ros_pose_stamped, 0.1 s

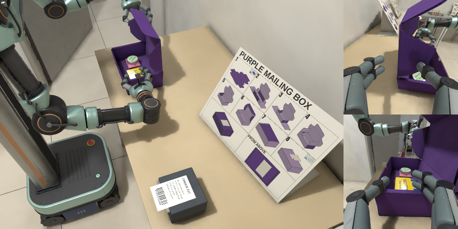R 431 -105 889, 2 99 -11, 99 0 14, 46, tips 0 -32 145, 12 31 147, -12 31 147. L 534 136 959, 12 -92 -38, -99 -13 0, 65, tips 0 41 145, 12 -41 147, -12 -41 147. Base. Camera 284 -950 1623, 22 61 -76, 94 -35 -1
right_pose: {position: {x: 0.4311, y: -0.1045, z: 0.8886}, orientation: {x: -0.494, y: -0.558, z: -0.506, w: 0.434}}
right_gripper: {position: 0.0458}
right_thumb: {thumb_x: 0.0000, thumb_y: -0.0318, thumb_z: 0.1454}
right_index: {index_x: 0.0115, index_y: 0.0311, index_z: 0.1470}
right_middle: {middle_x: -0.0115, middle_y: 0.0313, middle_z: 0.1470}
left_pose: {position: {x: 0.5341, y: 0.1364, z: 0.9591}, orientation: {x: 0.624, y: -0.547, z: 0.421, w: 0.367}}
left_gripper: {position: 0.0650}
left_thumb: {thumb_x: 0.0000, thumb_y: 0.0413, thumb_z: 0.1453}
left_index: {index_x: 0.0115, index_y: -0.0408, index_z: 0.1465}
left_middle: {middle_x: -0.0115, middle_y: -0.0409, middle_z: 0.1465}
base: {forward: 0.0000, left: 0.0000, turn_left: 0.000}

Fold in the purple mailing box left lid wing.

right_pose: {position: {x: 0.4312, y: -0.1050, z: 0.8766}, orientation: {x: -0.494, y: -0.557, z: -0.511, w: 0.430}}
right_gripper: {position: 0.0482}
right_thumb: {thumb_x: 0.0000, thumb_y: -0.0336, thumb_z: 0.1454}
right_index: {index_x: 0.0115, index_y: 0.0307, index_z: 0.1471}
right_middle: {middle_x: -0.0115, middle_y: 0.0334, middle_z: 0.1473}
left_pose: {position: {x: 0.5438, y: 0.1152, z: 0.9604}, orientation: {x: 0.624, y: -0.547, z: 0.420, w: 0.368}}
left_gripper: {position: 0.0573}
left_thumb: {thumb_x: 0.0000, thumb_y: 0.0373, thumb_z: 0.1453}
left_index: {index_x: 0.0115, index_y: -0.0358, index_z: 0.1465}
left_middle: {middle_x: -0.0115, middle_y: -0.0360, middle_z: 0.1465}
base: {forward: 0.0001, left: 0.0000, turn_left: 0.000}
